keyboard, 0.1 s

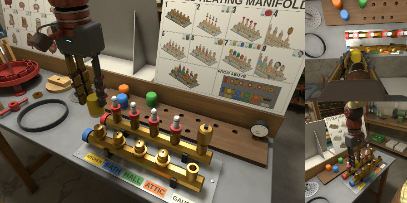R -151 280 395, 0 100 1, 89 0 -46, 38. Base. Camera 1322, -1 60 80, 100 2 0

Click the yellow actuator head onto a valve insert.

> a1 f10 s1 x13
